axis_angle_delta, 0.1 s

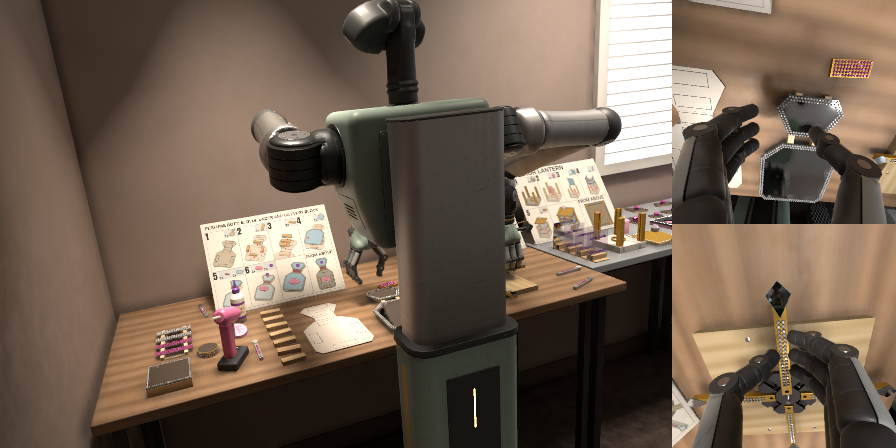R 342 -458 46, 0 -1 -100, -100 0 0, 8, tips 0 -14 144, 23 12 145, 0 12 146, -23 12 146. L 414 -21 88, 0 0 -100, 6 -100 0, 57, tips 0 38 145, 23 -37 147, 0 -36 147, -23 -37 147. Base. Camera -872 442 605, 93 -27 -25, -31 -95 -10

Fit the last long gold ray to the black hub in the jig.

right position: -0.1 0.0 -0.3; gripper: 0.0; thumb: 0.0 2.0 -1.0; index: 0.0 -1.4 -0.6; middle: 0.0 -1.2 -0.5; ring: 0.0 -1.2 -0.5
left gripper: 5.7; thumb: 0.0 0.0 0.0; index: 0.0 0.0 0.0; middle: 0.0 0.0 0.0; ring: 0.0 0.0 0.0
base: 0.0 0.0 0.0
